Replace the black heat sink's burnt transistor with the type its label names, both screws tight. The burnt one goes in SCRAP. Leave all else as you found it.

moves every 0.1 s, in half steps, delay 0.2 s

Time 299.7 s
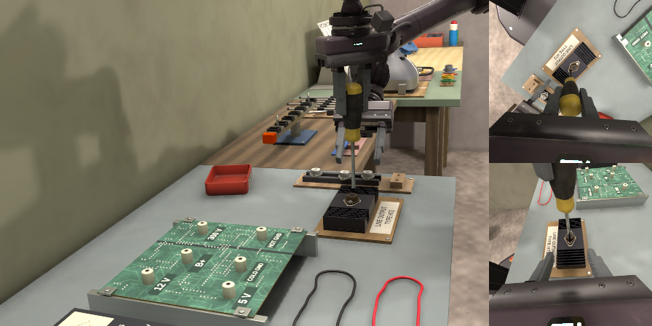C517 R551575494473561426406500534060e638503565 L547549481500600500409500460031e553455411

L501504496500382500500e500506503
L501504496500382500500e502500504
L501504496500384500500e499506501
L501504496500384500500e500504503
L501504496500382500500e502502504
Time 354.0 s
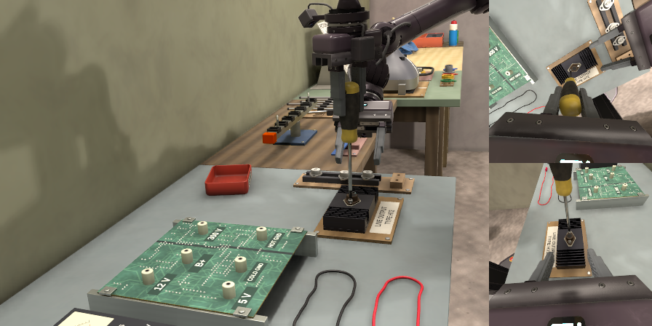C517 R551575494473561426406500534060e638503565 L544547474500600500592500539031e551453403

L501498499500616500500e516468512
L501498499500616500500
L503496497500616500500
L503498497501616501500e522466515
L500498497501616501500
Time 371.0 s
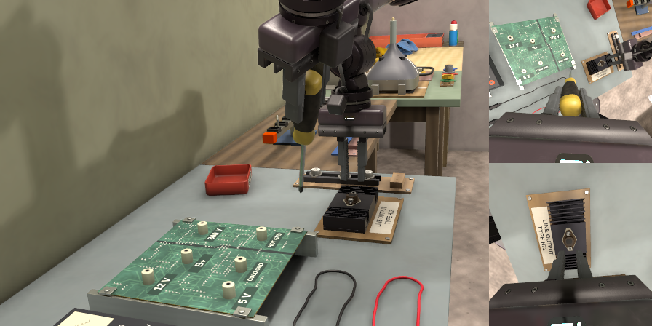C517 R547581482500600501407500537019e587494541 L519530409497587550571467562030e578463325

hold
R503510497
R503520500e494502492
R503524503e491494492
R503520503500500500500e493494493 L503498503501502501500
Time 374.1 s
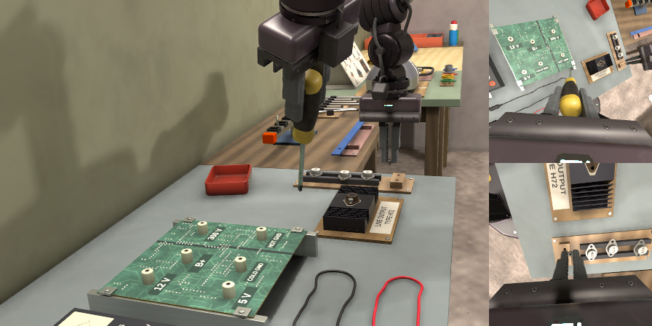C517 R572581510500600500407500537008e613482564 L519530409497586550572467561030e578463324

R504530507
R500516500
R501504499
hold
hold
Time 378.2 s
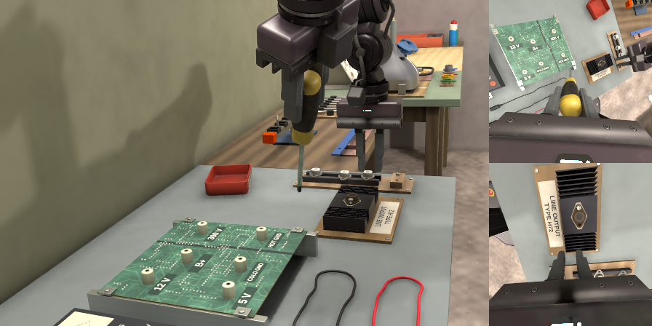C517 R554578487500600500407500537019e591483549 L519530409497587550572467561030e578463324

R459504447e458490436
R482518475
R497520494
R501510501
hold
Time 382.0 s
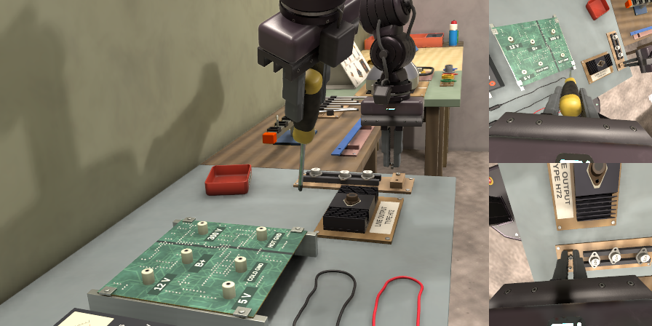C517 R571582504500600500407500537008e606479560 L519530409497586550572467561030e578463324

R501516501
R500504500
hold
hold
hold
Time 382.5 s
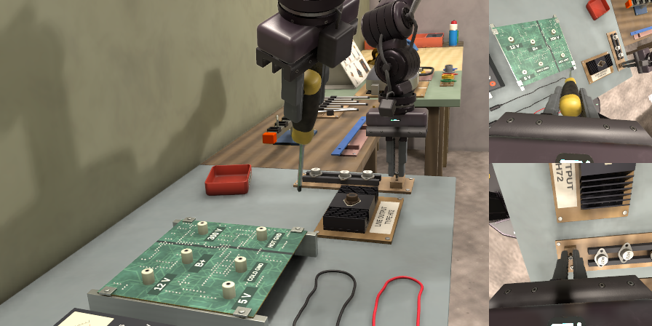C517 R573588507500600500407500537008e608482561 L519530409497587550572467561030e578463324

R503502500
R503504500
R503506500
R500506500
R500508500
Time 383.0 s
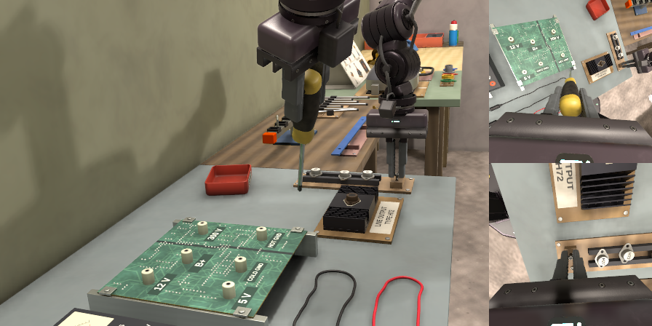C517 R573589507500600500407500537008e607482561 L519530409497586550572467561030e578463324

R503508500
hold
hold
hold
R501500501500500500511
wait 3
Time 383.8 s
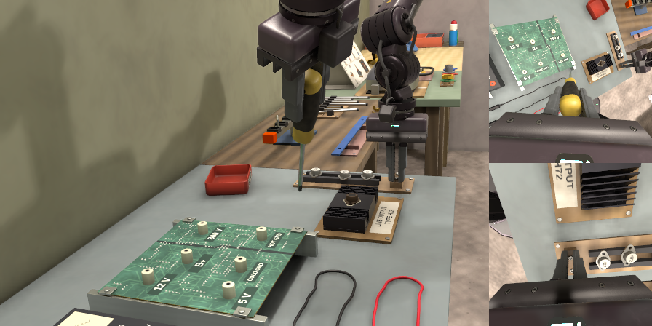C517 R573591507500600500407500537008e607483561 L519530409497586550572467561030e578463324

hold
hold
R503488500
R503472500
R497460494500510500517
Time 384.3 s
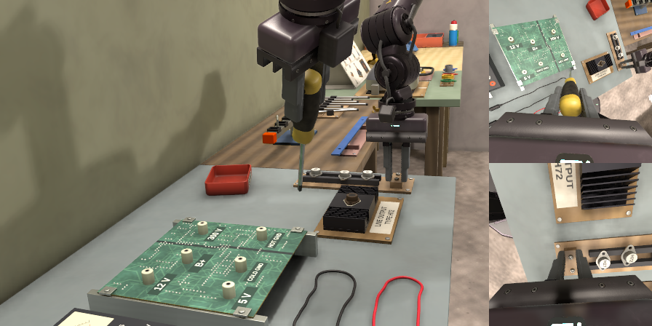C517 R573590507500600500407500537019e607483561 L519530409497586550572467561030e578463324

R487454485500526500500
R477462475500542500500
R468478464500558500500
R463488460500566500500
R462490459500568500500
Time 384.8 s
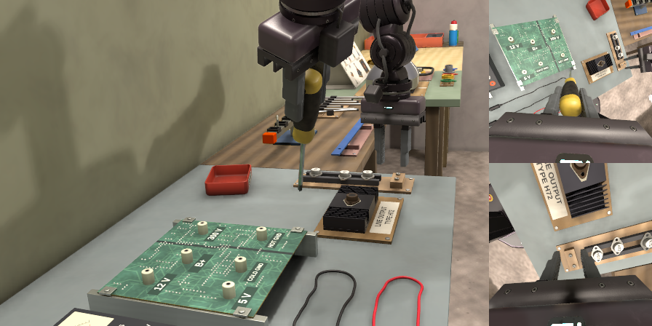C517 R569580503500600500419500559036e605480560 L519530409497587550572467561030e578463324

R463492460501568501500
R465492459501570501500e456504465
R465490459500570500500
R463490460500568500500e461498463
R465492461500568500500e461490460
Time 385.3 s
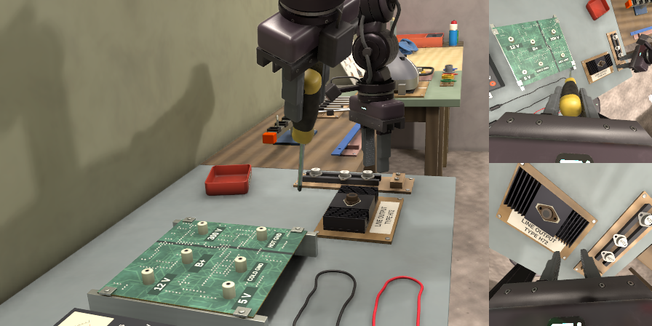C517 R558578491500600500472500596036e593482551 L519530409497586550572467561030e578463324

R463490460499570501500e462494456
R465492461500566500500e465492456
R471496467500558500500e471492461
R478504477500544503500
R491518489500524500500
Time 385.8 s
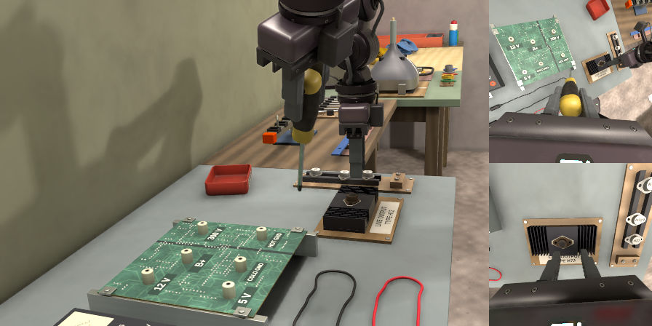C517 R548576480501600500535500594036e583481540 L519530409497586550572467561030e578463324

R497520497500508500500
R501512501
hold
hold
hold
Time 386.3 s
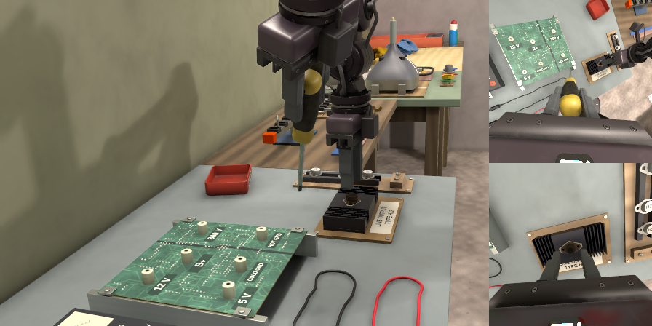C517 R545580477500600500550500587036e580483535 L519530409497586550572467561030e578463324

hold
hold
R503498503
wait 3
R501516501
R501532501
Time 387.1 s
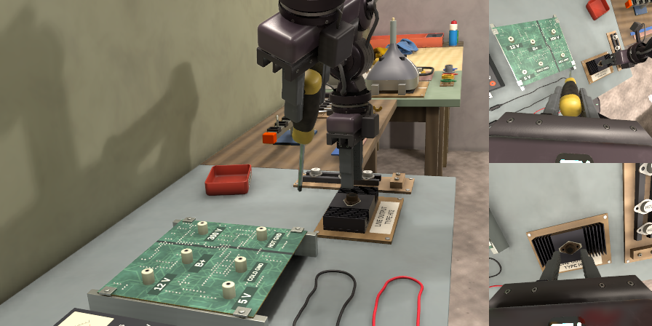C517 R545580477500600500550500587036e580483536 L519530409497586550572467561030e578463324

R501534501
R503528500
R504514501
R504504501
hold
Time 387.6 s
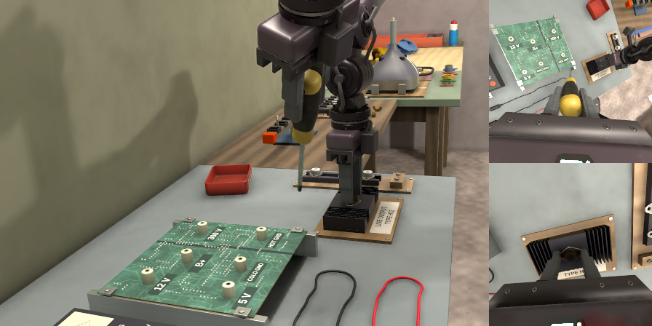C517 R545587477500600500550499587036e580486534 L519530409497586550572467561030e578463324

R501498501500500500464
hold
hold
hold
hold
hold
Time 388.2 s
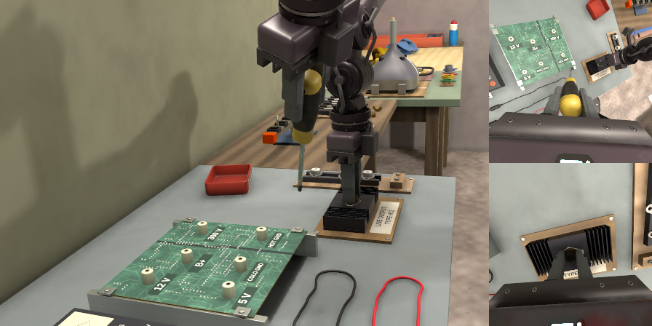C517 R545587477500600500550499587019e580487534 L519530409497586550572467561030e578463324

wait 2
R503496500504500498500
R503494500508500497500
R503492500513500493500
R503492500515500490500e473484450
R503494500518500490500e470474439
R503494500518500490500e471474434
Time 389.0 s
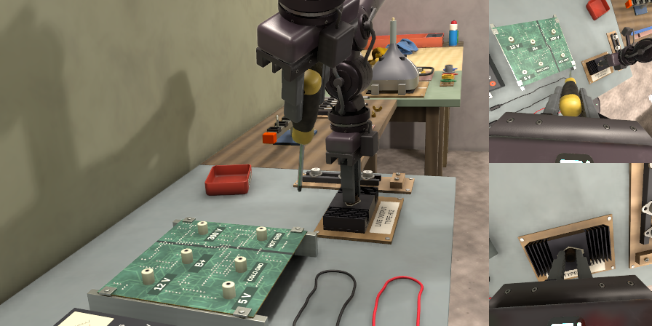C517 R545587477503600506549493587018e577486530 L519530409497587550572467561030e578463324

R503494500519500488500e474478426
R503494500519500488500e478482424
R501494501521500489500e483486421
R501492501520500491500e486490424
R501490501514500494500e491490442
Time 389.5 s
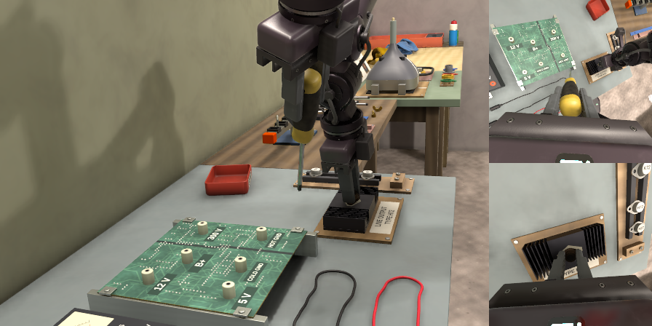C517 R545586477515595526547470583018e569479507 L519530409497587550572467561030e578463324

R503486500507500496500e495490465
R503482503e498484484
R502482504499500501500e499480499
R503488503
R503494500
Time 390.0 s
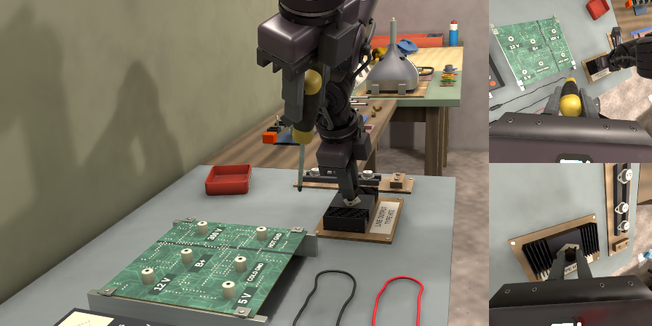C517 R545583477520592535545460580018e568475500 L519530409497586550572467561030e578463324

hold
hold
R501482501e500484497
R500464506e503460497
R482456525497494509500
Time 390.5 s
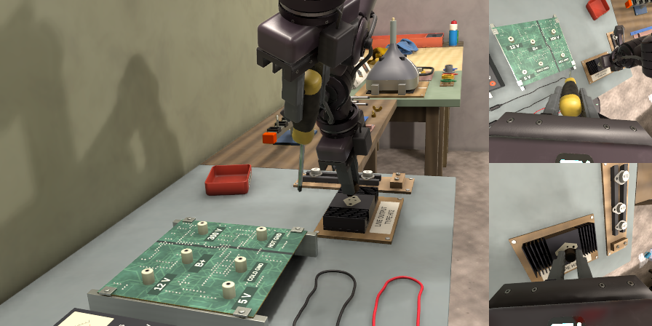C517 R545581477519592534546461580018e568474500 L519530409497586550572467561030e578462324

R459456547495490517500
R436470568492484526500
R419488583491480533500
R412498588490478534500e525502593
R412502588491478536500e533534608
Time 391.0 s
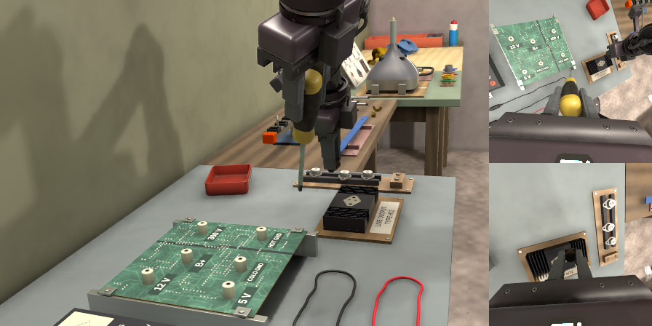C517 R536572486505595532543469585018e571462510 L519530409497586550572467561030e578463324

R414508589493478537500e541552608
R414514589494478538500e545544589
R414518589494478538500e542542572
R418522585495480537500e543546560
R427522574497482533500e531546543
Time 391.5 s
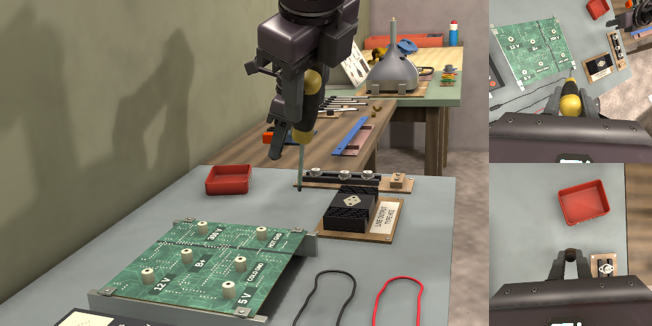C517 R511573510468592521531489594018e581468536 L519530409497586550572467561030e578463324

R441522563497484527500e526548530 Le494498503
R459516544498488520500e516542515
R475512526499494513500e507522507
R490504510499498507500
R499500501
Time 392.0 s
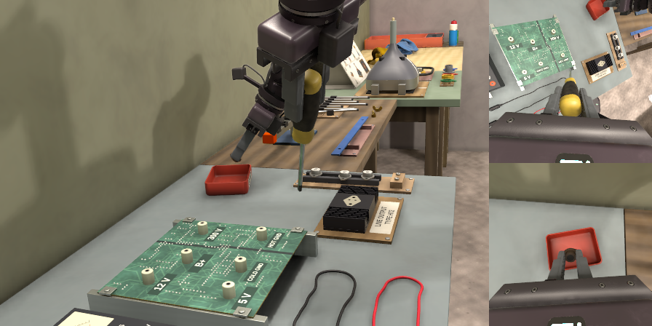C517 R492579529442581511518499598018e590479548 L519530409497587550572467561030e578463324

hold
hold
hold
hold
hold
R503500497
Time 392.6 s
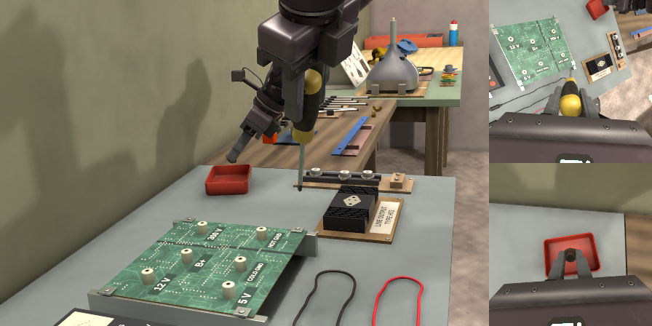C517 R491580530439579511517500599018e590480548 L519530409497587550572467561030e578464324

hold
R503498500
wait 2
R501512499
R500528500
R500538500
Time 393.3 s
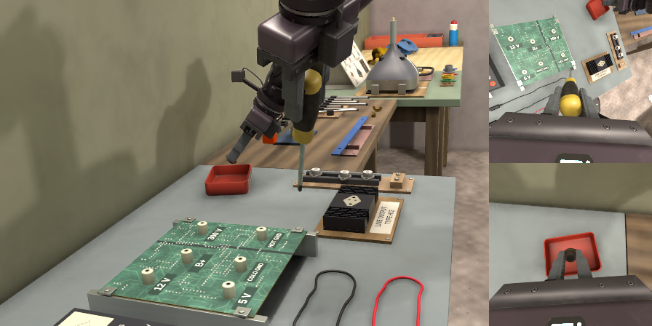C517 R491581530439579511517500599018e590481548 L519530409497586550572467561030e578464324

R500538500
R503534500
R503524500500500500516
R503512500
hold
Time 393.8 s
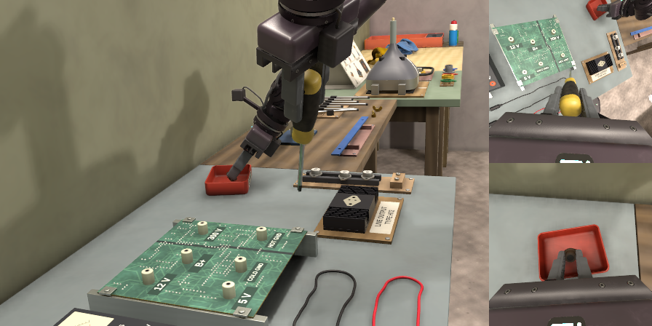C517 R490590530440579511517500599018e588487545 L519530409497587550572467561030e578464324

hold
hold
hold
hold
hold
